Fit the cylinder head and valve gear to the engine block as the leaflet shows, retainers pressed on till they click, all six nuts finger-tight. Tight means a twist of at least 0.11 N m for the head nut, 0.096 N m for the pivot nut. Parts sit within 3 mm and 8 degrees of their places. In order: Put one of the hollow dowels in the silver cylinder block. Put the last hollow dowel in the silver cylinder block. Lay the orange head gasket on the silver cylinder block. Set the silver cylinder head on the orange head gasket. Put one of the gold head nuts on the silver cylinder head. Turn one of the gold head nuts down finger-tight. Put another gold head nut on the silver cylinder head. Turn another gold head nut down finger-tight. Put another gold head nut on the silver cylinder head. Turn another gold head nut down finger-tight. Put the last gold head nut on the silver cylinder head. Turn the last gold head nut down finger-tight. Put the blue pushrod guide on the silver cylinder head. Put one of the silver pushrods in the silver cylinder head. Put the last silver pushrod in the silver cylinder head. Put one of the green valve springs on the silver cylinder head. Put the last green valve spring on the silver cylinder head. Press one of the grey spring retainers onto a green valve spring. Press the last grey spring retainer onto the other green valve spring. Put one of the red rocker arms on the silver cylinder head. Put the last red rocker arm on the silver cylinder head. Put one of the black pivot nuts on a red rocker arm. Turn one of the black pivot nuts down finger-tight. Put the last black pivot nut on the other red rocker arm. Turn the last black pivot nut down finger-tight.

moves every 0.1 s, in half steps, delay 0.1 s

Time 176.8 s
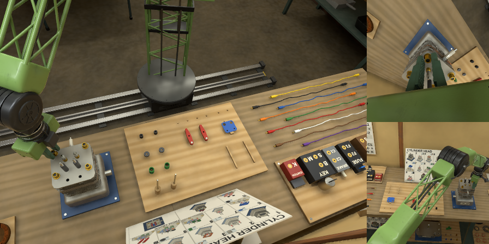C558 R416670320500600500516500599017e448553417

R500500500500420500500
R500500500500418500500
R500500500500418500500
R500500500500418500500
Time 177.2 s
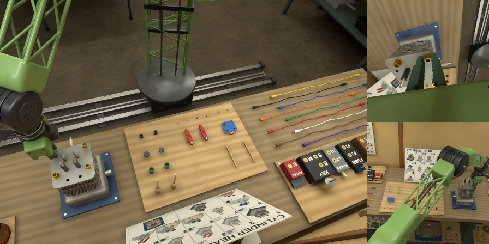C558 R416670320500600500455500590017e448553418

R500500500500418500500
R500500500500418500500
R500500500500418500500
R500500500500418500500
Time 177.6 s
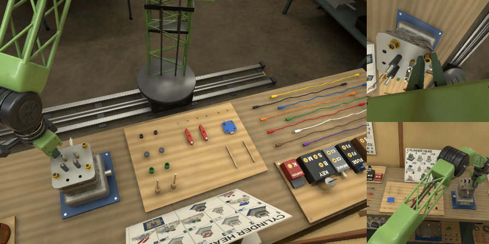C558 R416670320500600500411500547017e448553418

R500500500500418500500
R500500500500418500500
R500500500500418500500
R500500500501418502500
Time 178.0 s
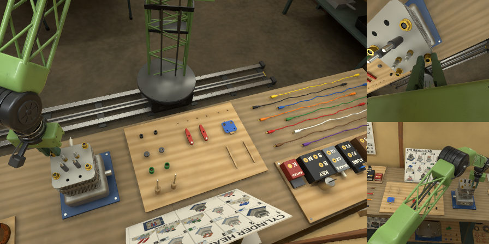C558 R416670320500600500401500486017e448553418

R500500500501418502500
R500500500500420500500
R500500500500420500500
R500500500500418500500
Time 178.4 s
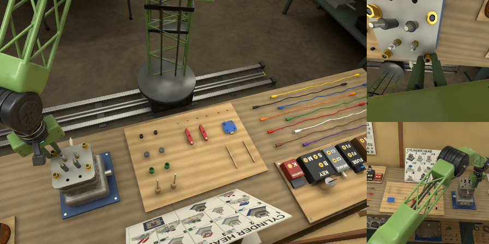C558 R416670320500600500427500431017e448553418

R502500499500418500500
R500500500500418500500
R500500500500418500500
R500500500500418500500
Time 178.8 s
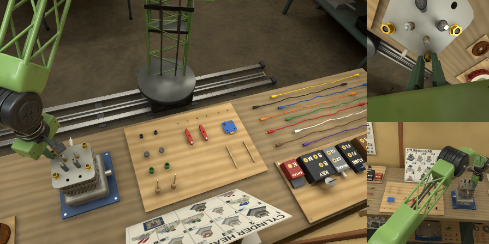C558 R416670320500600500482500402017e448553417

R500500500500418500500
R500500500500426500500
R500500500500456500500
hold
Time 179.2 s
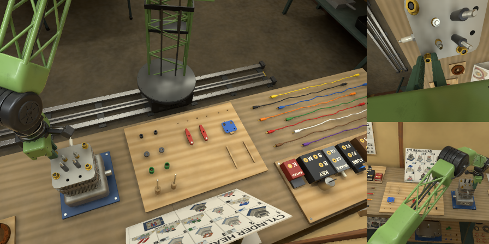C558 R416670320500600500537500407017e448553417

hold
R500500500500500500483
hold
hold
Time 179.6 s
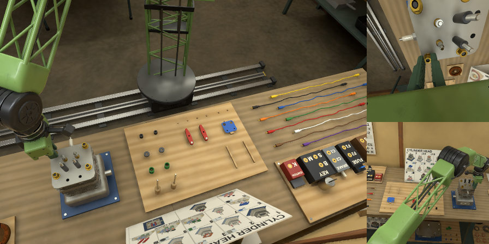C558 R416670320500600500539500408013e448553417

hold
hold
R500500500500522500500
R500500500500556500500
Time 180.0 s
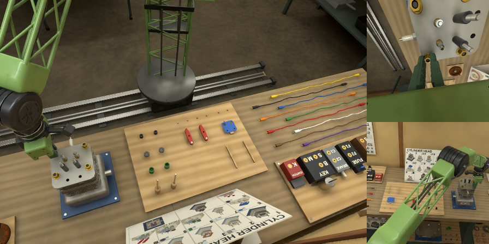C558 R416670320500600500537500407012e448553417

R500500500500576500500
R500500500500582500500
R500500500500582500500
R500500500500582500500
